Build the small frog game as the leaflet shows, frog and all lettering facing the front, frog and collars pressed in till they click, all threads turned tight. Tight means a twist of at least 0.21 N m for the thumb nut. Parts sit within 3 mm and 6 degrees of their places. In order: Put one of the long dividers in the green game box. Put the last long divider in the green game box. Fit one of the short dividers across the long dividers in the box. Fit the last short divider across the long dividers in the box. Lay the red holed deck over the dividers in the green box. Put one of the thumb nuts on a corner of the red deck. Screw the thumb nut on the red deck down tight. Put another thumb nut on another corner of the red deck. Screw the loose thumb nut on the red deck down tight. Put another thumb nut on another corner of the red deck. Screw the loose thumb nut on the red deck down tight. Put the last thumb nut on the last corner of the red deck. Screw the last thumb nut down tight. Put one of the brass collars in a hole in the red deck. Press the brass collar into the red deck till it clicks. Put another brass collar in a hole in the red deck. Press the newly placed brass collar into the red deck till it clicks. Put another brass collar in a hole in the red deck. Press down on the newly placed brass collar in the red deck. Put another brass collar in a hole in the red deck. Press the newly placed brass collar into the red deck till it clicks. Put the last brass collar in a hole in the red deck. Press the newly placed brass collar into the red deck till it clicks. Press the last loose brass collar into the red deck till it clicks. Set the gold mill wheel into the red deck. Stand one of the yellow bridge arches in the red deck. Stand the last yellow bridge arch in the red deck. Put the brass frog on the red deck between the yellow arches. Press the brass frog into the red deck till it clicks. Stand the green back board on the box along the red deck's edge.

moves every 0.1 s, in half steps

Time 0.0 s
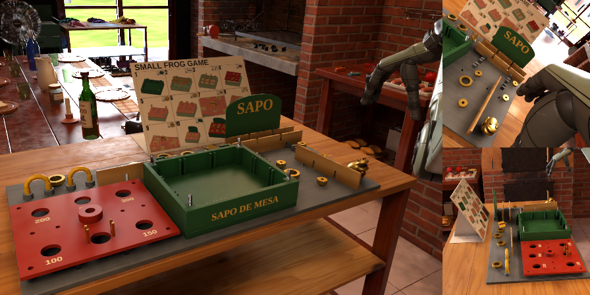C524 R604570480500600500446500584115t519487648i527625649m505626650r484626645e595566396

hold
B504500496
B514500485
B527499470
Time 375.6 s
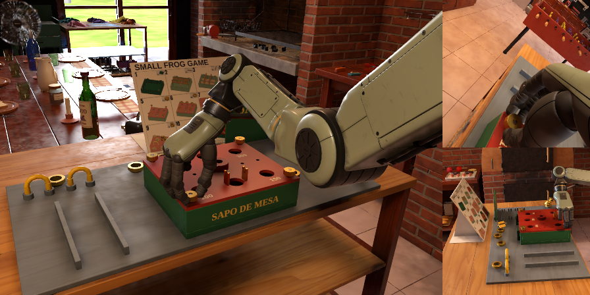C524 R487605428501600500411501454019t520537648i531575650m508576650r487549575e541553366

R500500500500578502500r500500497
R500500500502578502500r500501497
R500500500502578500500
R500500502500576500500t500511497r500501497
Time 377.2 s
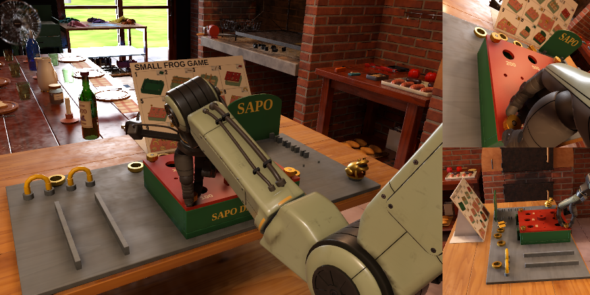C524 R487605427499600500514500599019t520535649i531573650m508574650r487551568e539572332

R502500502498576498500i499496499m500496499r500501500
R502500502498578498500
R502500502498580498500
R502500502498580498500
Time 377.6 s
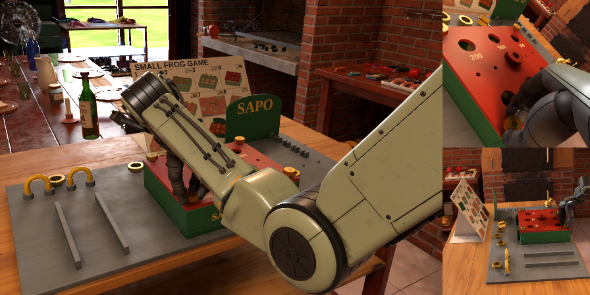C524 R487605427499600501568500574019t519535649i531573650m508574650r487552568e528565340

R502498500498566498500
R504498501498534498500
hold
hold
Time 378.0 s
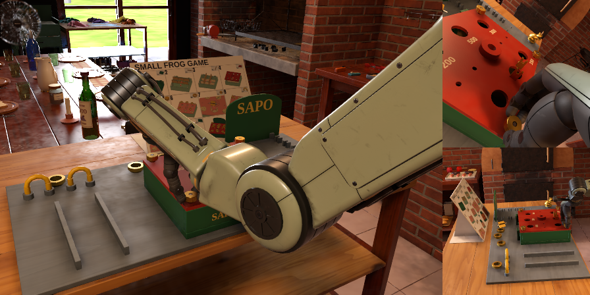C524 R487605428500600501587499550020t518535648i531573650m508574650r487552568e521559346

hold
R502500502498498500500t501507498i499498499m500498498
R502500500498490500500t500501500i500499500m500499500
R504500501498462500500t500499500i500501500m500501500
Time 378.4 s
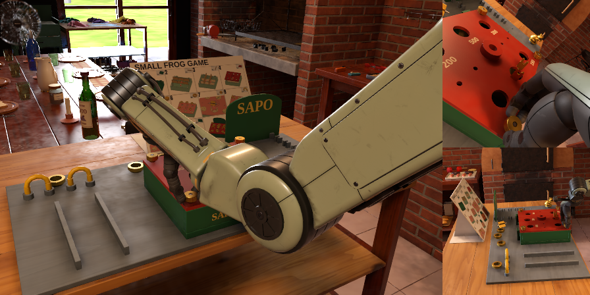C524 R487605428500600501585499553021t518534649i531573650m508574650r487552568e522560345

R502500500498432500500
R502500498498420500500i500502500m500502500
R502502496498420500500t499500499i500502500
R502504498498420500500t499497499i500505500m500504500
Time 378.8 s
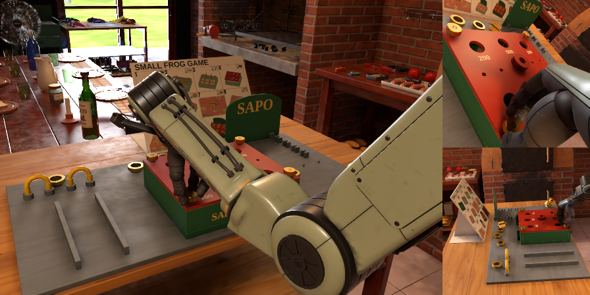C524 R487604428501600500544500590025t518532649i531575650m508576650r487552568e533569336

R502504498500422502500
R502502498500426502500m500503500
R500502498500428500500t501500500i500502500m500503500r500498504
R500502498500430502500t501502501r500497507
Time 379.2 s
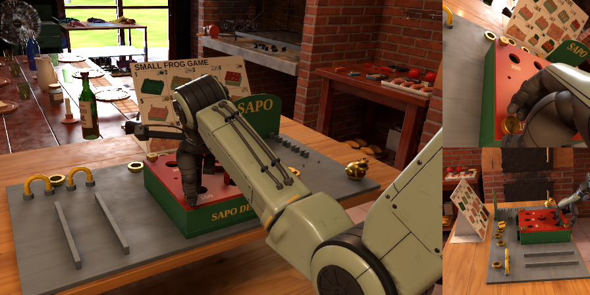C524 R487604428501600501489499599032t518529648i531579650m508580650r487551569e543574331

R500504498498432502500m500501500r500497508
R500504498498434502500t501502500i500501500r500499507
R500502500498434502500
R500502500498432502500r500500503
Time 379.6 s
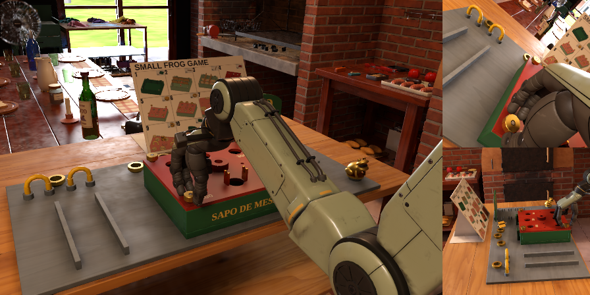C524 R487605428501600500442500581030t519531648i531580650m508581650r487548578e547574334

R500502498498432500500
R500500498500430500500
R498500500498426502500
R500500500498424502500
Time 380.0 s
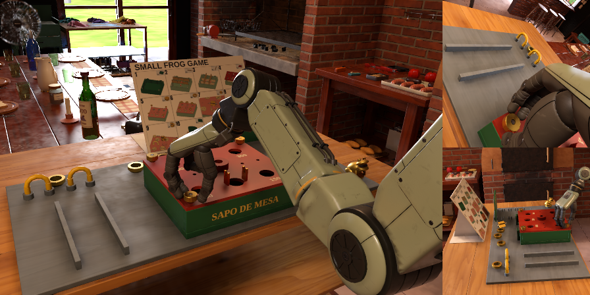C524 R487605428501600501412500547030t519531648i531580650m508581650r487548579e548570343

R500500500498424502500
R500500498496422501500
R500500498498420500500
R500500500498420500500
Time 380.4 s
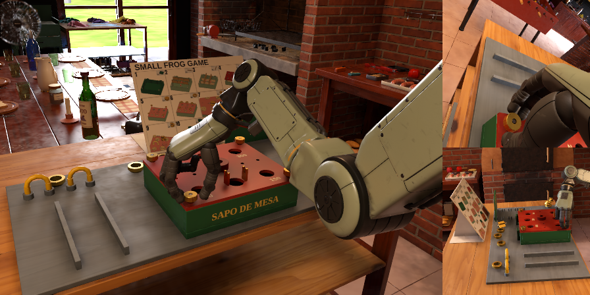C524 R488605428501600501401501483030t519531648i531581650m508581650r487548579e545561357

R498498500496422499500
R498496498498428502500
R498498498498434502500
R500498498498438500500
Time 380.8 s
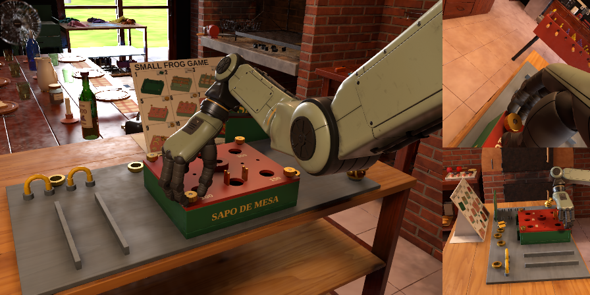C524 R487605428500600501425500433030t519531648i531581650m508581650r487548579e538546372

R500496498498450500500
R500496498500474498500
R500498500500492498500
hold
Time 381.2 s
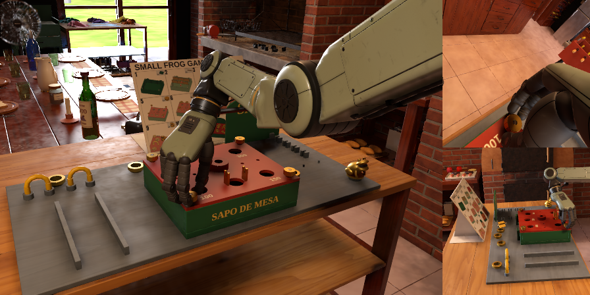C524 R487605428500600500443500418030t519531648i531581650m508581650r487548579e533538377

hold
R500500500500504500500t500502500i500498500m500496499
Rt500504500i500496500m500494499
R500500500500504500500
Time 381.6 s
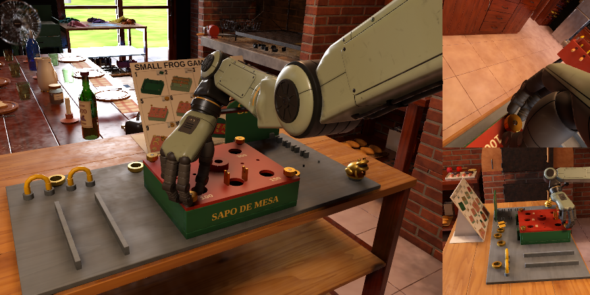C524 R487605428500600500442500418026t519533648i531579650m508578650r487548579e533538377

R500500500500504500500t500503500i500496500m499500500
R500500500500504500500t500500501i500496500m500501500
R502500500500508500500t500499500i500501500m500499500
R502500500500528500500t501504499i499499499m500497499r500500499
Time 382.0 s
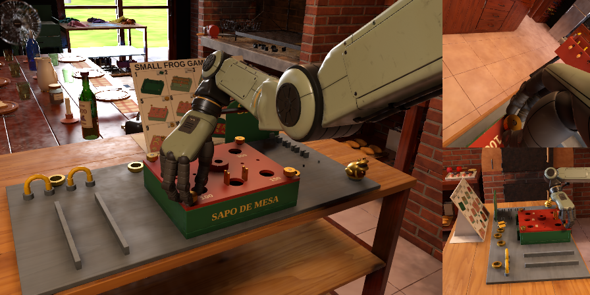C524 R487605428500600500439500421024t519534649i531576650m508578650r487548579e534540376

R500500502500550500500t501506498i499498499m500496499r500500496
R500500500500560502500
R502500500500564502500t500505499i500497499r500500496
R500500500502572500500t501506499i500496499m500497499r500500497
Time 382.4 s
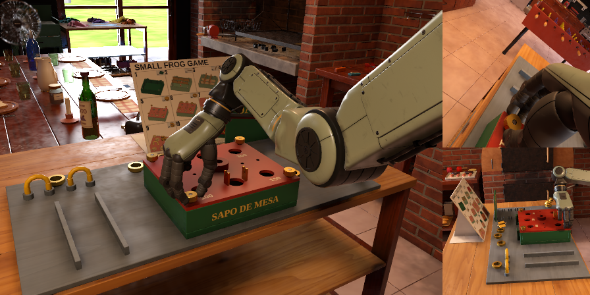C524 R487605428500600499411500454021t519537648i531577650m508576650r487548575e541553366

R500500500502576500500t501507498i499495499m500496498r500500497
R500500500500578500500t501509498m500495498r500501497
R500500500500578500500i499495499r500501497
R500500500502576500500t501510497i499494498m499495498r500501497
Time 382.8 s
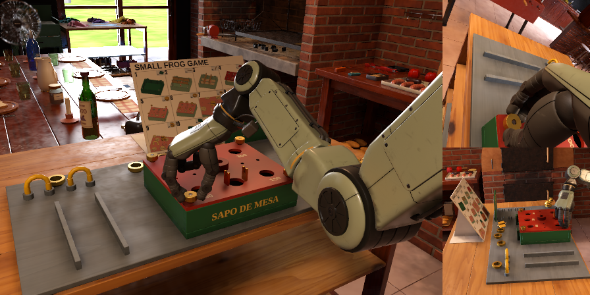C524 R487605428501600499400501505020t520537648i531576650m508575649r487549572e547566351

R500500500502574500500i499493498r500501497
R500500502502574500500t501511497
R498500502502570500500m500495499r500501498
R500500502500566500500
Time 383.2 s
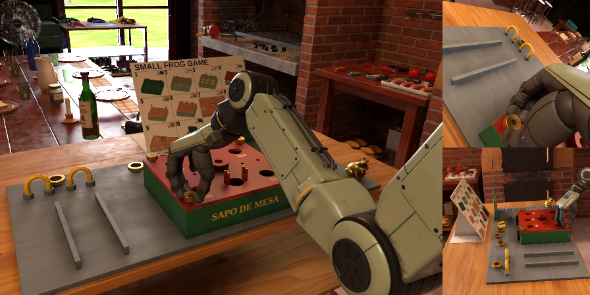C524 R487605427500600500423500564019t519537648i531575649m508574649r487550568e548572337

R500500502500566500500
R500500502502566500500
R500500502502564498500
R500500502500564498500
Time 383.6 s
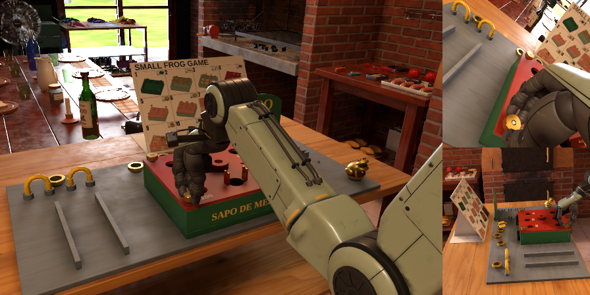C524 R487605427500600500463500593019t519536648i531575649m508574649r487551567e546574331

R500500502500566498500
R500500502500568498500
R500500502500570500500
R499500504498572500500
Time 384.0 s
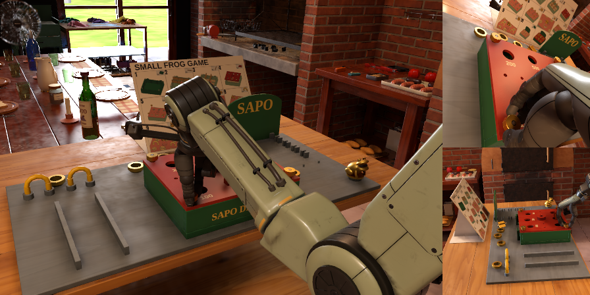C524 R487605427499600501508500600019t519536648i531574649m508574649r487551567e539572332

R501500504498576498500
R500500502498578498500
R500500502498580498500i499497499m500498499r500501500
R502500502498582498500
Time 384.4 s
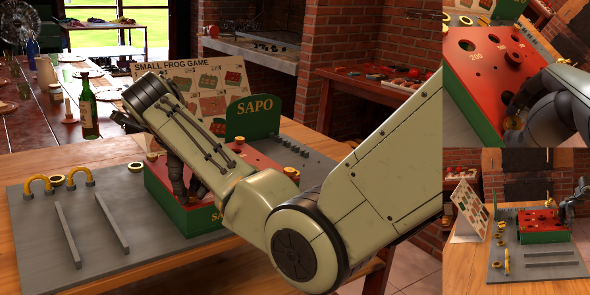C524 R487605427499600501561500579019t518536648i531574649m508574649r487551567e528565340

R502500502498566498500
R502500502498532498500t504513497m500497499
hold
hold
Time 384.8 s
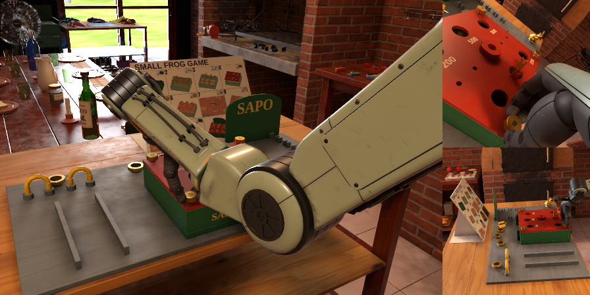C524 R487605427500600501586499550019t518536648i530574649m508574649r487552567e522559346

hold
Rt502507498i500498499m500498499
R502500502496492499500t500501500i500499500m500499500
R502500502498462500500t500499500i500501500m500501500
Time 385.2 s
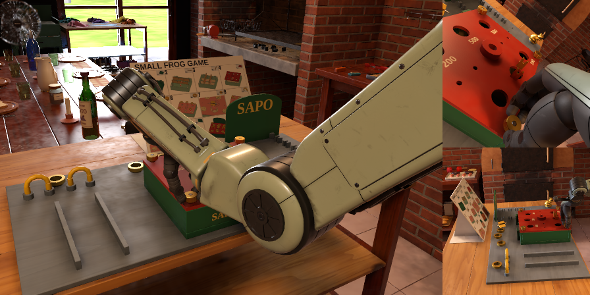C524 R487605427500600501585500553020t518535648i531574649m508574649r487552567e522559346

R502500502498434500500
R502502498498422500500t500500499i500502500m500502500
R502502498500420500500i500502500
R504502499500422500500t499499500i500503500m500503500
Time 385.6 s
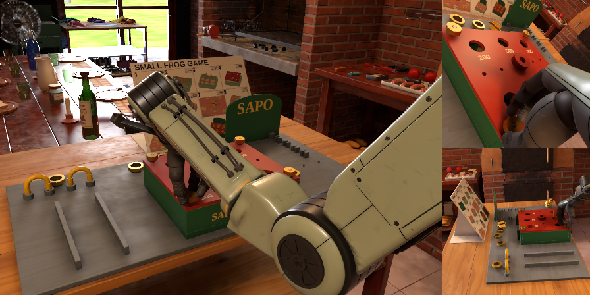C524 R487605428500600500545500589025t518532648i531576649m508576650r487552567e533569336

R502502498500426500500i500502500
R502504500500428500500t499499500
R502504500498428500500
R500502498498430502500t500501500i500501500m500502500r500498504
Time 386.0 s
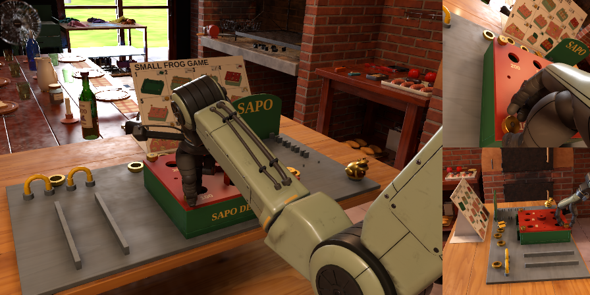C524 R487605428501600500491500600028t518531648i531578649m508578650r487552567e542573332

R500502498500432502500t501501500
R500502500500432502500i500502500r500499506
R500504498498432500500t501500500r500499507
R500502500498432500500t501500500i500501501r500499506
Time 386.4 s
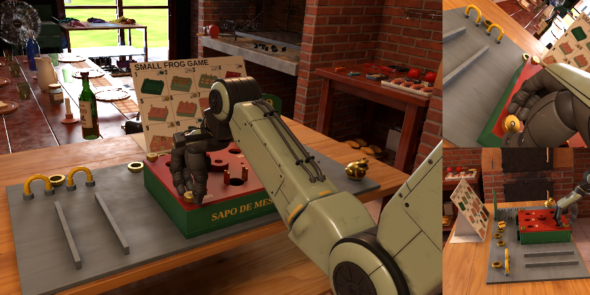C524 R487605428501600501443500582029t518532648i531580649m508580650r487549574e547574333

R500502500498432502500i500501501r500499505
R500500500498430502500
R502502498498428502500
R500500500498426502500
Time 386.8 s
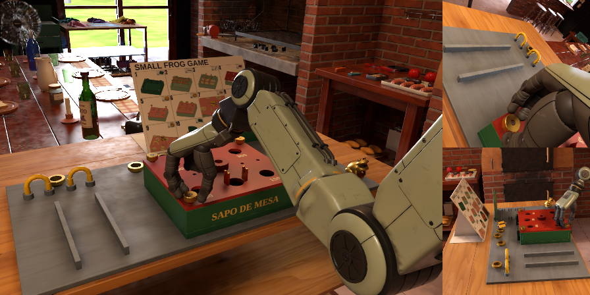C524 R487605428500600501409500542030t519532648i531581650m508580650r487548579e548570342

R500500500498422500500
R500500500498418500500
R500500500496418499500
R500498500496420499500
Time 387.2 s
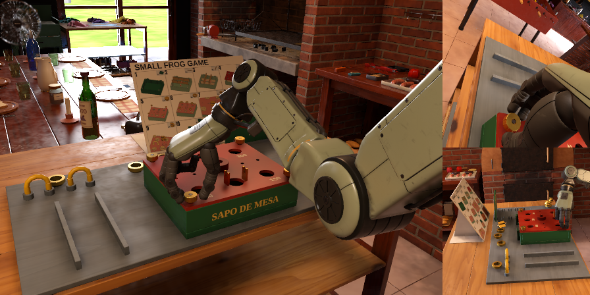C524 R487605428501600501400501491030t519532648i531581650m508580650r487548579e545561358

R500498498498428502500
R500498498498458502500
hold
hold
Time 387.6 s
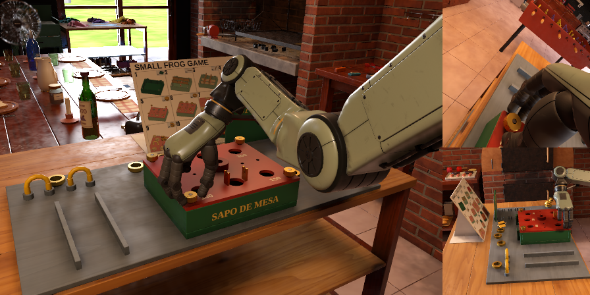C524 R487605428500600500413500451030t519532648i531581650m508580650r487548579e541553367

hold
hold
Ri500499500
Rt500503500i500496500m500497500
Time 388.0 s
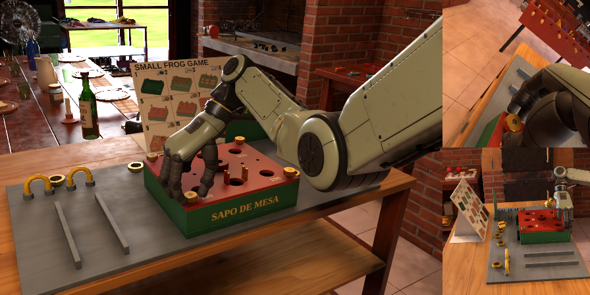C524 R487605428500600500413500452030t519532648i531581650m508580650r487548579e541553367

R500502498500502500500t500504500i500494500m500496500
R500502498500504500500t500504500i500494500m500496500
R500500498500506500500t500504500i500499499m500496500
R500500500t500499500m500495500
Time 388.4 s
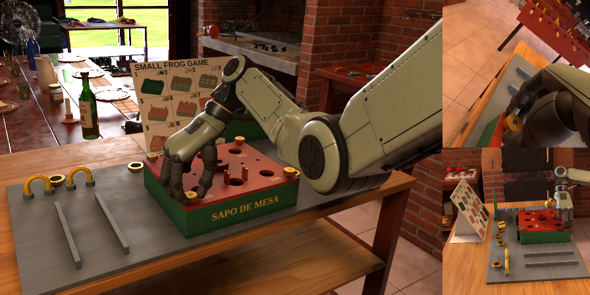C524 R487605427500600500411500454022t519535649i531576650m508576650r487548579e541553366

R500500500500508500500t501502499i500496499m500499499
R500500500500536500500t501507498i499494499m500498498r500500497
R502500500500566500500t501509498i499494499m500498498r500500496
R502500500500578500500t501509498m500497499
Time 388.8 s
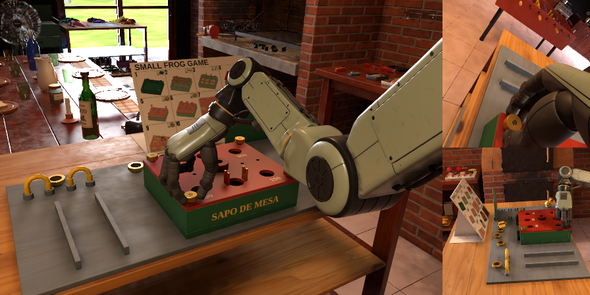C524 R487605428500600500402500479020t519536648i531575650m508575649r487548577e544560359

R502500500500580500500t501510498i499494499r500500497
R500500500502580500500i499493498m500496498r500500497
R500500500502576500500t502510497i499492498m500495498r500500497
R500500500502572500500t502512497r500501497
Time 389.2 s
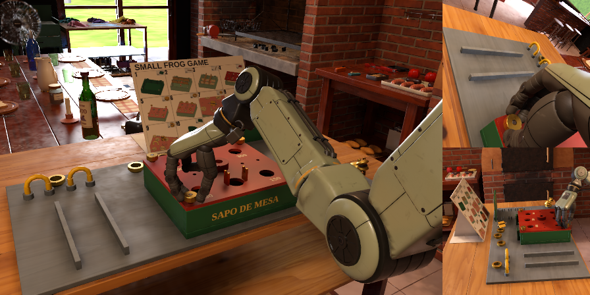C524 R487605427500600499408500539020t519536648i531575650m508575649r487548573e548570343

R500500500502570498500m500495499r500501497
R500500500500568500500r500501497
R500500500500566500500
R500500500500566498500r500501498
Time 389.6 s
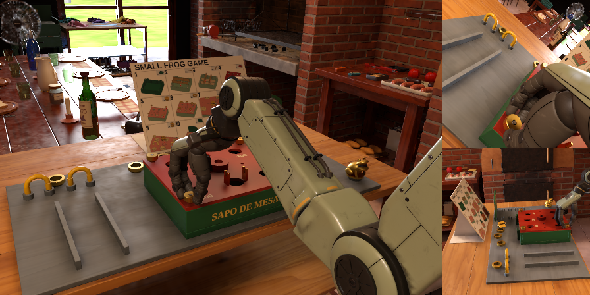C524 R487605427500600499440500580019t518536648i532574650m508575649r487550569e548574334

R500500502502566498500
R500500502502566500500t504511497r500502499
R500500500500568500500t506512497m500497499
R500500502500570498500t507513497i498493498
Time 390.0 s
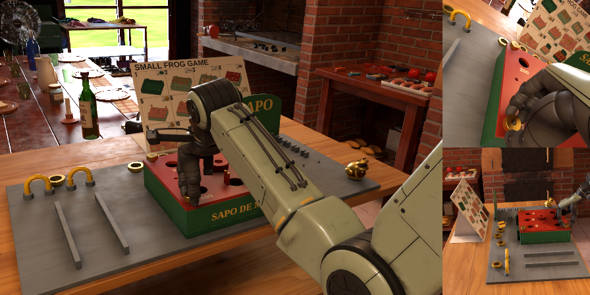C524 R487605427499600500481500598019t516536648i532574650m508574649r487551568e543574331

R500500502500570498500
R500500502500572498500t508512497
R500502502498578500500
R498500502498580500500
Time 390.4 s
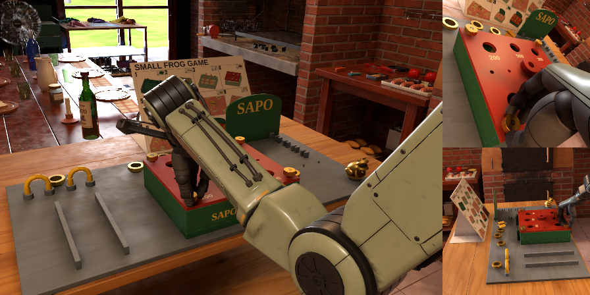C524 R488605427499600500542500591018t514536648i531574650m508572649r487552568e534570335

R496500503498580498500t511513497i498492498
R494500503498580498500
R498500504498564498500
R499500504498532500500t511513497i499493498m500497498
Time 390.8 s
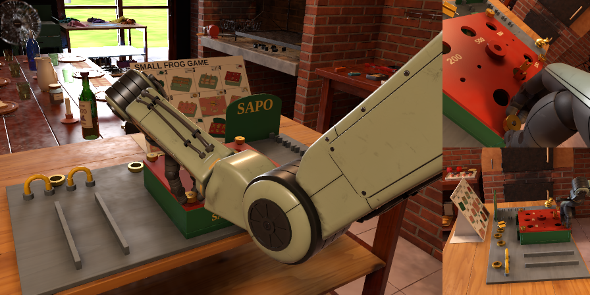C524 R487605427500600501584499554019t518536648i531573650m508574649r487552568e522560345

R502500502498510500500
hold
hold
R502500502498498500500t503507498i499497499m500497499
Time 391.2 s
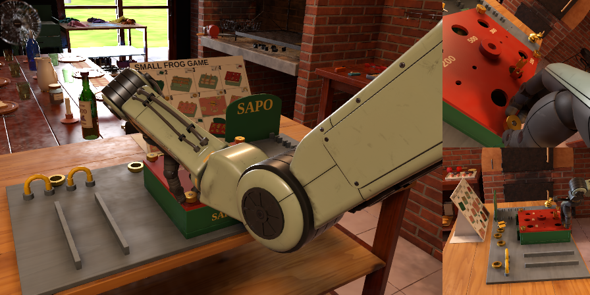C524 R487605427500600501586499550019t519535648i531573650m508574649r487552568e521559346

R502500502498492500500t500501500i500499500m500499500
R502500502498464500500t500499500i500501500m500501500
R502500500498434500500
R502500498500422502500t501500500i500502500m500502500
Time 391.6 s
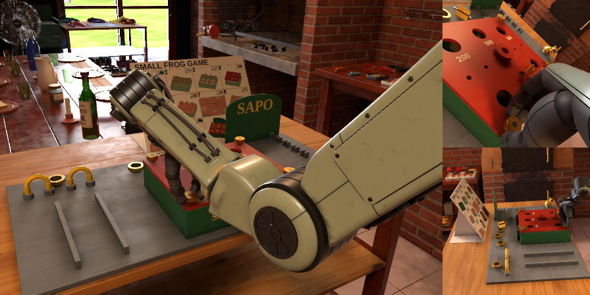C524 R487605428501600500570500572023t520533649i531574650m508575649r487552568e526564341

R502502498500420502500
R502502500500422500500t499497500i500504500m500504500
R500502500500424500500t499497499m500503500
R500502500500428502500t499497499
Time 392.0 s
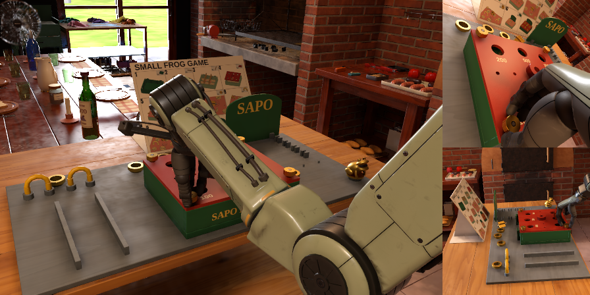C524 R487605428501600500525500597027t519531649i532577650m508578649r487552568e538572333

R500502498500430502500t500500499i500503500m500501500r500498504
R500500498500436502500t500502501i499503500r500499506
R500500500500460502500t500502501m500501501r500499506
Rm500501501r500499506
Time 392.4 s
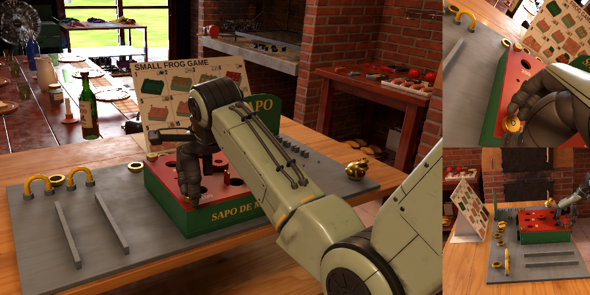C524 R487605428501600500475500597030t519531649i531581650m508580649r487550573e544574331

Rr500498505
Rr500498504
hold
hold
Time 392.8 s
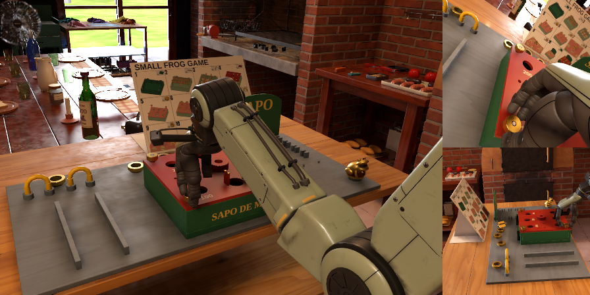C524 R487605428500600500474500597030t519531649i531581650m508580650r487548579e545574331

R502500498r500500501
R502502498
hold
hold
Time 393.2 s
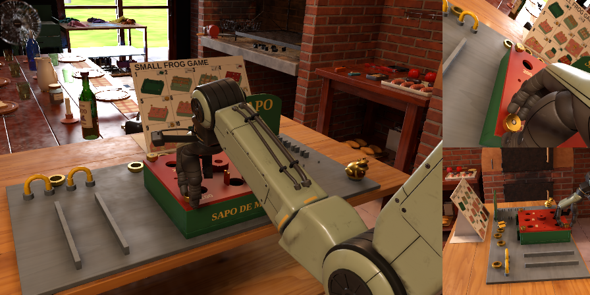C524 R487605427500600500474500597030t519531649i531581650m508580650r487548580e545574331

hold
R500498500500502500500t500505500i500496500m500496500
R498498498500504500500t500506500i500494500m500495500
R498498498500504500500t500506500i500494500m500495500
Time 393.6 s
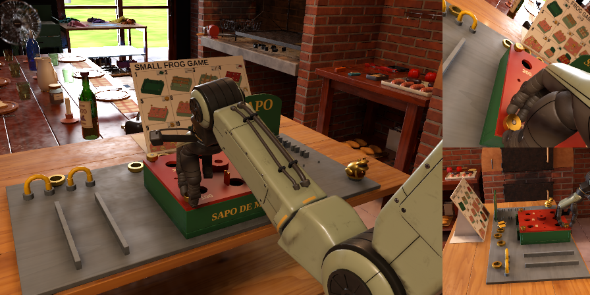C524 R487605427500600500476500597023t519535649i531577650m508576650r487548580e545574331

R498500500500504500500t500501500i500494500m500495500
R500500500500504500500t501503499i500497499m500499499
R500500500500504500500t502513497i499494498m499495498r500501498
Rt503524492i498490496m499491495r500500496
